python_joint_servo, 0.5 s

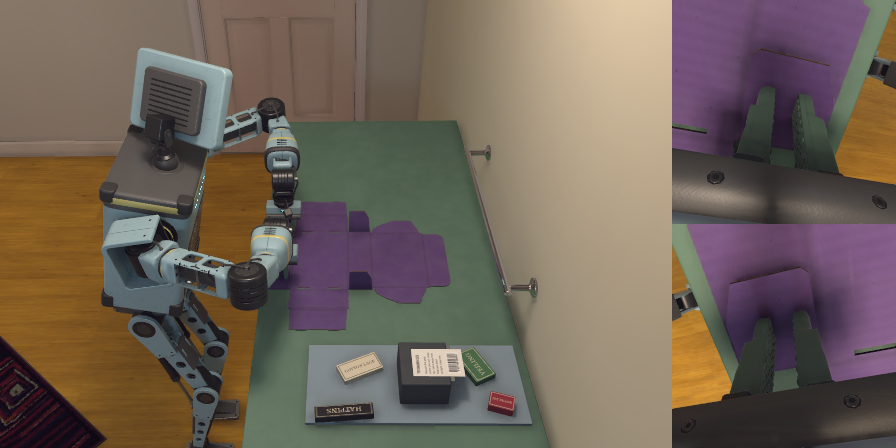R joints 112 33 -106 122 91 -68 -2, 357 -85 25, 1 14 -99, 100 -1 0, 16. L joints 110 37 -104 123 92 -71 -5, 354 102 27, -2 -15 -99, -100 0 2, 16. Torso joints 496. Base. Camera 543 -1541 1435, -1 77 -64, 100 0 -1
right.servo_j([1.963, 0.583, -1.855, 2.136, 1.589, -1.194, -0.030])
right.gripper.move(0.016)
left.servo_j([1.924, 0.650, -1.809, 2.150, 1.607, -1.238, -0.086])
left.gripper.move(0.016)
torso.move(0.496)
base.move(0.000, 0.000, 0.000)

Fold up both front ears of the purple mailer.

right.servo_j([2.050, 0.649, -1.829, 2.166, 1.692, -1.246, -0.083])
left.servo_j([1.998, 0.766, -1.775, 2.194, 1.703, -1.255, -0.168])
